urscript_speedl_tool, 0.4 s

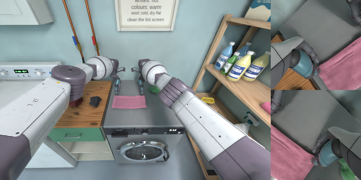R 57 621 705, 8 77 -63, -9 64 77, 14, tips 21 41 153, 30 75 155, 6 76 154. L -166 620 709, -8 78 -62, -9 -63 -77, 15, tips 21 -41 153, 29 -76 155, 6 -76 155. Base. Head 0 40. Camera 1515, 0 64 76, 100 0 0

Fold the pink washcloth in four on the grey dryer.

speedl(in_tool([-0.001, -0.026, -0.070, -0.38, 0.00, -0.01]), a=5) # right
rq_move(225) # right
set_thumb([0.000, 0.000, 0.000]) # right
set_index([0.000, 0.000, 0.000]) # right
set_middle([0.000, 0.000, 0.000]) # right
speedl(in_tool([-0.003, 0.026, -0.071, 0.36, 0.00, 0.01]), a=5) # left
rq_move(224) # left
set_thumb([0.000, 0.000, 0.000]) # left
set_index([0.000, 0.000, 0.000]) # left
set_middle([0.000, 0.000, 0.000]) # left
set_base([0.000, 0.000, 0.000])
set_head([0.00, 0.00])
